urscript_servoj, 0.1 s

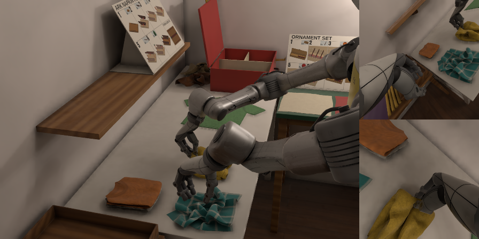R joints 50 35 -57 98 45 -87 63, 646 -119 55, -34 0 -94, 94 0 -34, 0, tips 17 40 134, 26 53 135, 6 53 137, -11 52 132. L joints 100 99 -126 141 38 -34 68, 500 329 223, 0 0 -100, -94 34 0, 33, tips 15 -26 134, 25 -75 135, 7 -75 135, -11 -75 132. Torso joints 736. Base. Camera 262 1175 888, 28 -85 -45, -95 -30 -4
servoj([0.8664, 0.6024, -0.9874, 1.7025, 0.7782, -1.5127, 1.1053]) # right
rq_move(255) # right
set_thumb([0.017, 0.040, 0.134]) # right
set_index([0.026, 0.053, 0.135]) # right
set_middle([0.006, 0.053, 0.137]) # right
set_ring([-0.011, 0.052, 0.132]) # right
servoj([1.7462, 1.7265, -2.2076, 2.4607, 0.6559, -0.5923, 1.1898]) # left
rq_move(175) # left
set_thumb([0.015, -0.026, 0.134]) # left
set_index([0.025, -0.075, 0.135]) # left
set_middle([0.007, -0.075, 0.135]) # left
set_ring([-0.011, -0.075, 0.132]) # left
set_torso([0.736])
set_base([0.000, 0.000, 0.0000])

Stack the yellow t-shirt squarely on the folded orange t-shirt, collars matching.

servoj([0.8683, 0.5736, -1.0031, 1.6019, 0.7221, -1.4179, 1.0703]) # right
rq_move(254) # right
set_thumb([0.023, 0.082, 0.111]) # right
set_index([0.018, 0.029, 0.123]) # right
set_middle([0.005, 0.039, 0.128]) # right
set_ring([-0.011, 0.052, 0.131]) # right
servoj([1.7469, 1.7267, -2.2077, 2.4611, 0.6571, -0.5923, 1.1889]) # left
rq_move(174) # left
set_thumb([0.014, -0.026, 0.134]) # left
set_index([0.024, -0.076, 0.135]) # left
set_base([0.000, 0.000, 0.0003])
